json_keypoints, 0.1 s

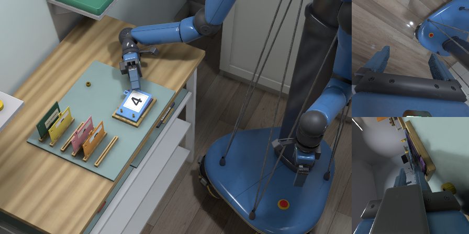R 450 -325 57, 46 87 -18, -21 -9 -97, 25. L 267 282 106, 3 -1 -100, -69 -72 -1, 94. Base. Camera 1164 850 1607, -38 -50 -78, -80 61 0
{"right": {"points": [394.6, -429.3, 78.8, 455.1, -323.3, 78.5, 445.7, -327.4, 35.1]}, "left": {"points": [264.0, 283.2, 225.5, 227.8, 240.8, 104.9, 306.7, 323.0, 106.1]}, "base": [0.0, 0.0, 0.000]}

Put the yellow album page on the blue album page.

{"right": {"points": [384.9, -435.2, 78.5, 445.4, -329.2, 78.2, 435.9, -333.3, 34.8]}, "base": [0.1, 0.1, 0.000]}
